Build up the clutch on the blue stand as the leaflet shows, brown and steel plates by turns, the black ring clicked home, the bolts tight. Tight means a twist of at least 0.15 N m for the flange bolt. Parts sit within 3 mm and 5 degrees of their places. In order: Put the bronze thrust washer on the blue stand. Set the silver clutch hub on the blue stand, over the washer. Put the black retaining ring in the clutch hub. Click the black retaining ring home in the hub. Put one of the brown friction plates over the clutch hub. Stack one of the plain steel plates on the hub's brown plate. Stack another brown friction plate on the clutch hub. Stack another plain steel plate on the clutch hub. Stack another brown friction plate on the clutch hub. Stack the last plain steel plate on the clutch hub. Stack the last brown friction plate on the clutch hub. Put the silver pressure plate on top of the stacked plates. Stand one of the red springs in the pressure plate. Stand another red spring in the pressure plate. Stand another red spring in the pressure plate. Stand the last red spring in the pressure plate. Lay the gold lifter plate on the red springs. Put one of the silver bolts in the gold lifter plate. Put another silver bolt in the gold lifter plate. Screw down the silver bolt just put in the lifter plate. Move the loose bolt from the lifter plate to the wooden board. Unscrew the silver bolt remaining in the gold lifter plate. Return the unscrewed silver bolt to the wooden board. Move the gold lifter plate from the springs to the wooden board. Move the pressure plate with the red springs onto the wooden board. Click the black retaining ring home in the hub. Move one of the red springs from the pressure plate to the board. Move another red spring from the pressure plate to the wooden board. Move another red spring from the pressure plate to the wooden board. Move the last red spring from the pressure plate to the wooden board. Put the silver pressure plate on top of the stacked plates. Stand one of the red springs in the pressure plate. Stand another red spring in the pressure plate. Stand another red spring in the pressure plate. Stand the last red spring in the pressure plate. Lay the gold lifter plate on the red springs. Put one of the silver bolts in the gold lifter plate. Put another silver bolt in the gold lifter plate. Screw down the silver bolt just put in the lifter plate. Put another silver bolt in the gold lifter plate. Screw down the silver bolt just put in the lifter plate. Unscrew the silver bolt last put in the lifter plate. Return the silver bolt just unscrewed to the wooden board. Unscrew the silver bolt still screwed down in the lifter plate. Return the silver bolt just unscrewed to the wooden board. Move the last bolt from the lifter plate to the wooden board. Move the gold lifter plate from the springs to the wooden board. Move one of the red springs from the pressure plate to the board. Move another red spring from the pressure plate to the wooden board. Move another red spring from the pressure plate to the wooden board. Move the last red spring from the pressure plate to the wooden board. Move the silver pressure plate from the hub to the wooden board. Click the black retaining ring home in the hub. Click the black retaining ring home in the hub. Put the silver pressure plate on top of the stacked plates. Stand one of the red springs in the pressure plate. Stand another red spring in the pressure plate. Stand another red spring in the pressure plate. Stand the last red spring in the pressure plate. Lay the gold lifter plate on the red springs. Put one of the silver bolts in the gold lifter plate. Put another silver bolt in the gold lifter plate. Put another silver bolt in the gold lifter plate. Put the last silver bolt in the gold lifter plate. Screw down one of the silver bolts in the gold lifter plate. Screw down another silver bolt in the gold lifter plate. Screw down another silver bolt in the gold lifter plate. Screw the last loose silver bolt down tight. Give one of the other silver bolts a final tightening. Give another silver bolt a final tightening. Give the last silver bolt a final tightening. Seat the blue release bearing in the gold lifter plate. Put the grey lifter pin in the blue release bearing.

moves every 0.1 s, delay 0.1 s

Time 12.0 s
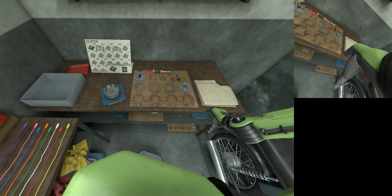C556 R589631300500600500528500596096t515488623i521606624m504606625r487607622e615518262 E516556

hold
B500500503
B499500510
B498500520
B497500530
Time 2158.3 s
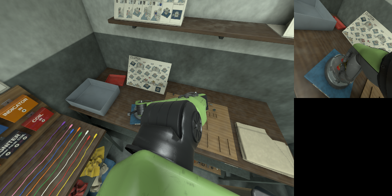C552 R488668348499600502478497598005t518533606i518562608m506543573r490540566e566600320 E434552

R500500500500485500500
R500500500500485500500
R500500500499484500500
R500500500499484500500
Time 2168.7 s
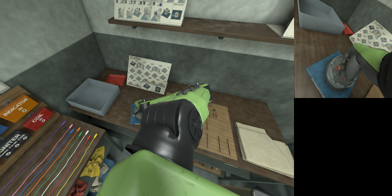C552 R488668348499600503461497592000t518536606i520556608m506545562r490543556e568591326 E434552

R500500500499516499500t501505498i500493497
R500500500500510499500t500502499i500498499
Rt500499500i500501500
Rt500497500i500502500
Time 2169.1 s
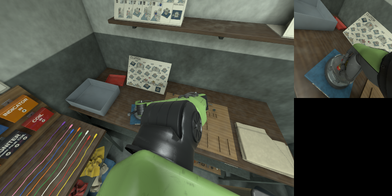C552 R488668348500600502479498598000t518536606i520556609m506545562r490543556e566601319 E434552

Rt500496501i500504500
R501500500500500500500t500498500
Ri500504500m500499502r500499502
Ri499502500m500499507r500498506
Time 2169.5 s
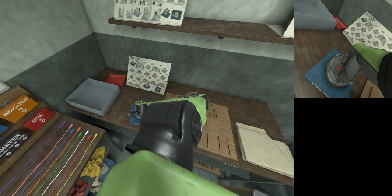C552 R488668348500600502479498598005t518533606i520560608m506545562r490543556e566601319 E434552

Rm500499509r500497507
Ri499500499m500499507r500498506
Rm500500505r500499505
Rt500500501m500500503
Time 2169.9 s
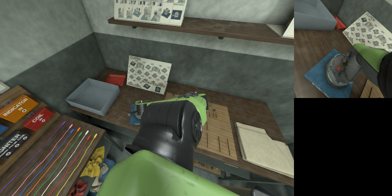C552 R488668348500600502479498598004t518533606i519561608m506543571r490540563e566601319 E434552

Ri499500500
R499499500500499500500m500500501
R499500500500493501500
R499500500501486501500
R500500500501483500500
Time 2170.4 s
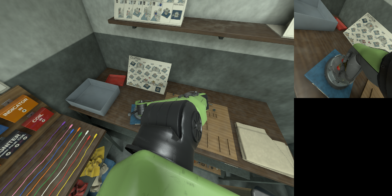C552 R488668348499600503475497597004t518533607i518561608m506543574r490540566e567599320 E434552

R500500500500483500500
R500500500499483501500
R499500500499482500500
R499500500499483499500
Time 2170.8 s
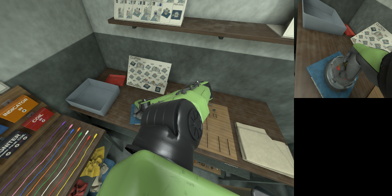C552 R488668348498600502451497587004t518533607i518561608m506543574r490540566e568587328 E434552

R499500500498483498500
R500500499498483498500
R499500499499483497500
R499500500499483496500
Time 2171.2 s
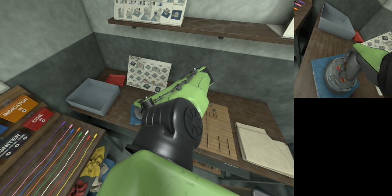C552 R487668348500600500430500571004t518533607i518561608m506543574r490540566e564575337 E434552

R499500500500483496500
R499500500500483496500
R499500500501483496500
R499499499501483496500
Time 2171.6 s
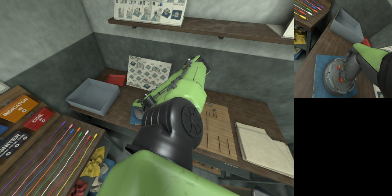C552 R487668348506600501414505551004t518533607i518561608m506543574r490540566e557566344 E434552

R499500499501484496500
R499500500501490497500
R500500500
hold
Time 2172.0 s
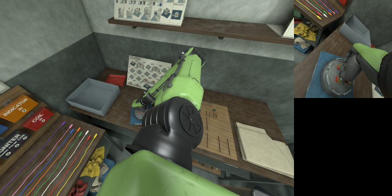C552 R487668348511599504405509531004t518533607i518561608m506543574r490540566e551561348 E434552

Rt500504500i501496500
Rt500505500i501495500
Rm500500501
Rt500498499i500495500
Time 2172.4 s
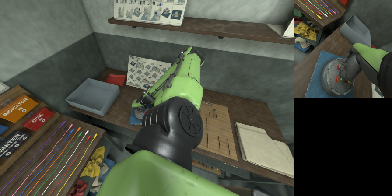C552 R487668348511599504405509531001t518535607i519558608m506543574r490540566e551561348 E434552

Ri500499500
Rt500501498i500497498m500500499
Rt501504498i501497497m500500497r500500497
Rt501505498i501496497
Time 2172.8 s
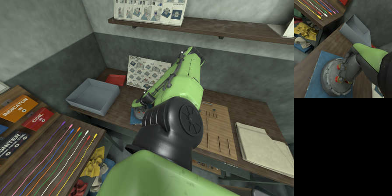C552 R487668348511599504405509531000t518534606i519556608m507543574r490540566e551561348 E434552

R501499499500501500500t501506498i501495498m500500497r500500497
R500499500499506502500i501494497m500500497r500500497
R500500500499512503500t500507497i501493497m500500497
R501500500499516504500t500508496i501492496m500500497r500500497
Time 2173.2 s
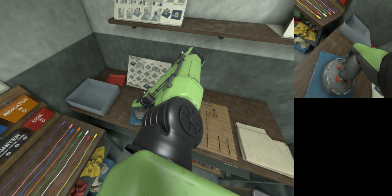C552 R487668348510599503407508535000t518535606i519556608m507543570r490540562e552562347 E434552

R501500500499516504500t501508496m500500497r500501497
R501500500499516504500
R501500500500516504500m500500497r500501498
R501500500500516504500
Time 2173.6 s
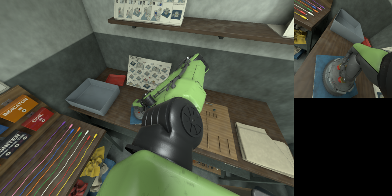C552 R487668348505600500417504556000t517535606i519556608m507543567r490541558e558567343 E434552

R502500499501516504500i502492495m500501497r500501498
R501500499501516503500e516525480
R501501500501515502500
R500501500501515501500
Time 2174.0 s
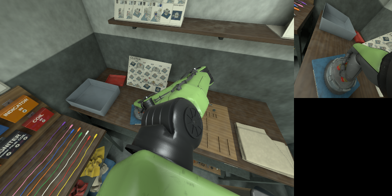C552 R488668348499600500433499574000t518535606i519556608m507544564r490542556e565577336 E434552

R500500500502516501500
R500500500501516500500
R500500500501516500500
R500500500500516500500
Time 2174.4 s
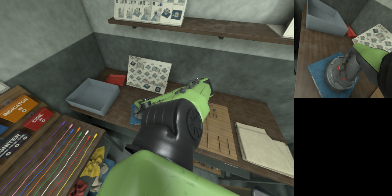C552 R488668348498600502452497588000t518536606i520556608m507544563r490542556e568588328 E434552

R500500500500515500500t500506497i500493496r500501500
R500500500500509499500t500502499i500498499
Rt500499500i500501500r500499500
Rt500497500i500502500r500499500
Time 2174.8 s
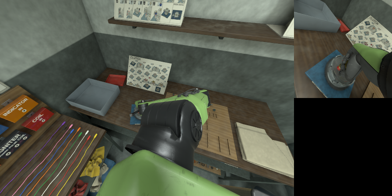C552 R488668348499600503470497595000t518536606i519556608m507544563r490543556e567597321 E434552

Rt500496501i500504500
Rt500498500
Ri500504500m500499504r500499504
Rm500499507r500499505
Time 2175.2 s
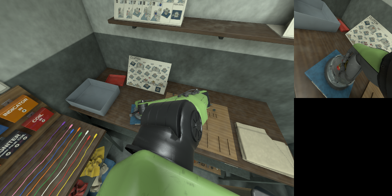C552 R488668348500600503470497595004t518532606i519559608m507544563r490542556e567598321 E434552

Ri499501499m500499508r500500507
Rm500500506r500499506
Rm499500504
Rr500499503
